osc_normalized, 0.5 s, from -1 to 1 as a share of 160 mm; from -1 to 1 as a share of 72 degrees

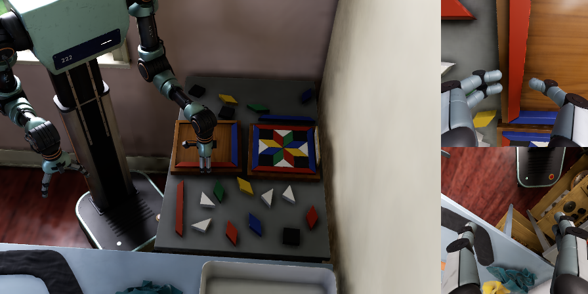R 262 -244 169, 0 0 -100, 0 100 0, 126, tips 0 -75 146, 12 74 147, -12 74 147. L 402 236 36, 0 0 -100, -78 63 0, 40, tips 0 31 131, 12 -27 132, -12 -27 132. Base. Camera 1314 -383 1402, -52 40 -75, 61 79 -1

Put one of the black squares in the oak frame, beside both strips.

[0.000, 0.000, 0.000, 0.000, 0.000, 0.000, -1.00, 0.000, 0.000, 0.000, 0.000, 0.000, 0.000, 0.000, 0.000, 0.000, -0.126, 0.364, 0.095, 0.001, 0.000, 0.062, 0.02, 0.000, 0.012, 0.022, 0.000, -0.021, 0.026, 0.000, -0.021, 0.026, 0.000, 0.000, 0.000]
